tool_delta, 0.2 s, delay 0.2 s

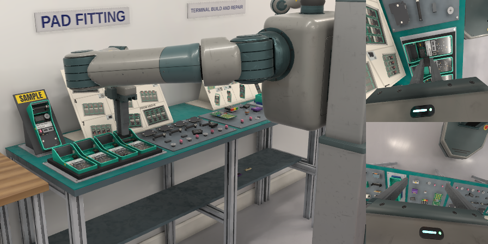R 377 357 1840, 0 100 0, -72 0 -70, 128. L -218 501 1522, 1 100 0, 66 -1 -75, 19. Base. Camera 572, 0 30 96, 100 1 0

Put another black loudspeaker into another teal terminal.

R500500500500500500500 L441490509500500497496 B500500500
